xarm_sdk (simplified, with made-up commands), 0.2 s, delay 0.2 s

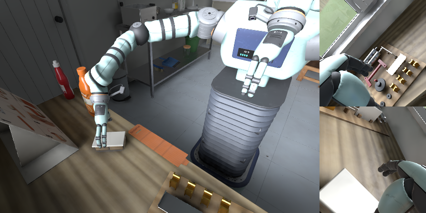R 654 -329 794, 1 0 -100, 77 64 1, 81, tips 13 -26 93, 18 103 95, 3 105 95. L 465 52 1051, 0 0 -100, -100 0 0, 81, tips 13 10 103, 18 -89 104, 3 -90 105. Camera 870 90 1258, -61 -48 -63, -61 79 -2
right.set_servo_cartesian([654.2, -328.8, 794.3, 179.5, 0.1, 129.9])
right.set_gripper_position(850)
right.move_thumb(13.1, -26.4, 93.5)
right.move_index(17.6, 103.3, 95.2)
right.move_middle(3.3, 105.1, 95.1)
left.set_servo_cartesian([464.6, 52.4, 1050.7, 179.9, 0.1, -90.0])
left.set_gripper_position(850)
left.move_thumb(12.7, 10.3, 103.3)
left.move_index(17.8, -89.1, 104.3)
left.move_middle(3.4, -89.5, 105.2)

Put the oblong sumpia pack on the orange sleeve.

right.set_servo_cartesian([653.7, -329.4, 756.5, 180.0, 0.3, 129.9])
right.move_thumb(13.1, -16.3, 100.2)
right.move_index(17.6, 89.7, 103.7)
right.move_middle(3.3, 90.7, 105.0)
left.set_servo_cartesian([464.5, 52.4, 1050.6, 179.8, 0.2, -90.0])
